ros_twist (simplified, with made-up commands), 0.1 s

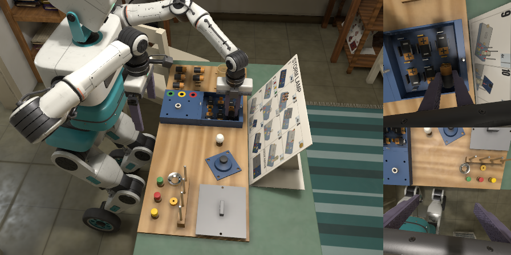R 316 -197 283, 0 0 -100, 0 -100 0, 128. L 573 51 58, 0 1 -100, 100 9 0, 25. Base. Camera 604 -866 1049, -13 63 -77, 98 19 -2

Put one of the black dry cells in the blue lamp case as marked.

right_twist: {linear: {x: 0.000, y: 0.000, z: 0.000}, angular: {x: 0.00, y: 0.00, z: 0.00}}
right_gripper: {position: 0.128}
left_twist: {linear: {x: 0.011, y: 0.000, z: -0.023}, angular: {x: 0.00, y: 0.00, z: 0.00}}
left_gripper: {position: 0.018}
cmd_vel: {linear: {x: 0.000, y: 0.000}, angular: {z: 0.00}}
